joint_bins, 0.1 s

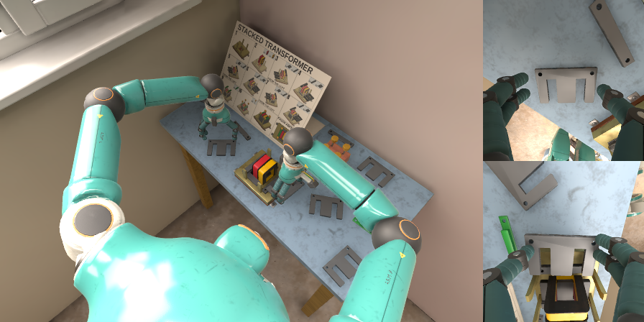R joints 76 25 -61 88 -107 98 88, 439 3 72, -2 0 -100, -97 25 2, 79, tips 0 -48 145, 12 49 147, -12 48 147. L joints 82 63 -85 81 -86 74 -33, 520 315 52, -2 1 -100, 39 -92 -2, 90, tips 0 54 146, 12 -53 147, -12 -53 147. Torso joints 485. Base. Camera 11 -130 916, 44 31 -84, 51 -86 -6

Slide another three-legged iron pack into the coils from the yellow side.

128 127 127 127 128 128 127 131 128 128 128 128 128 128 128 128 128 128 128 128 128 128 128 128 183 128 128 128 128 128 128 128 128 128 128 128 128 128
